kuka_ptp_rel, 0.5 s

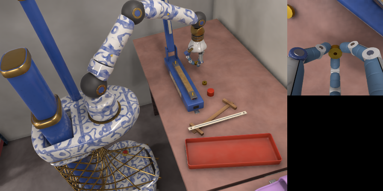R joints -27 47 -24 77 20 61 -88, 601 129 845, -1 1 -100, 3 100 1, 19, tips 0 -17 147, 15 9 146, -15 9 146. Torso joints 459. Camera 130 -788 1662, 11 70 -71, 94 -30 -15

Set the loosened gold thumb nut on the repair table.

PTP_REL {A1 0.50, A2 3.94, A3 1.07, A4 0.77, A5 1.08, A6 -4.53, A7 2.04}
GRIP(4.3)
SET_middle({middle_x 1.0, middle_y -1.0, middle_z 0.1})
